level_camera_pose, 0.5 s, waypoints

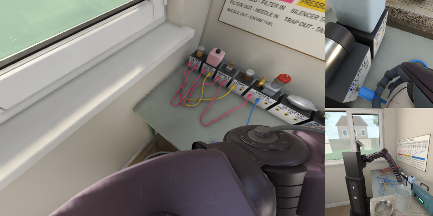R 602 492 143, -6 78 62, 60 52 -60, 0, tips 15 30 90, 18 45 92, 6 38 53, -8 34 48, -18 35 43. Base. Head -19 62. Camera 521, 0 88 47, 100 0 0
R650623286494578562560552440000t500500500i500500500m500500500r500500500l500500500 B500500500 E500500

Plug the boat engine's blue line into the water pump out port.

R653623289495578563561553440000t501513494i501487492r499501499 E501500
